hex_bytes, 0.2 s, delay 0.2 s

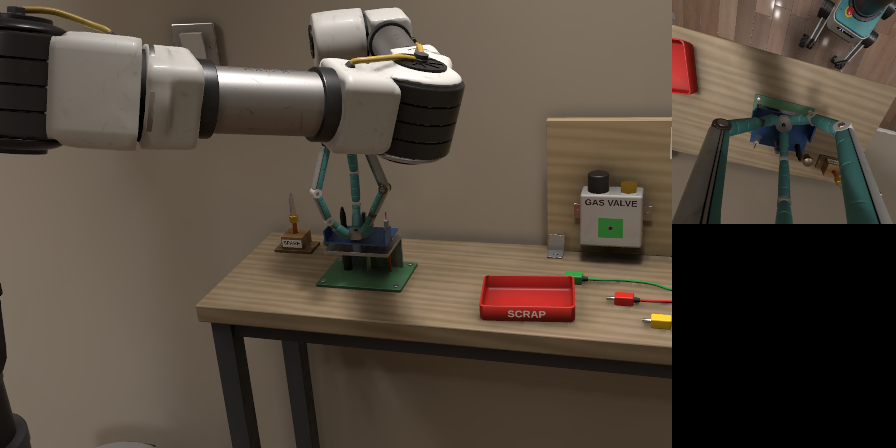R -20 500 1231, 0 100 0, -81 0 59, 19, tips 0 -16 199, 13 9 199, -14 8 200. Base. Camera 597, -4 37 93, 100 10 0

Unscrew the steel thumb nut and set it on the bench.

8037FB8028118082CCF9D800800800800800800800800800800800800
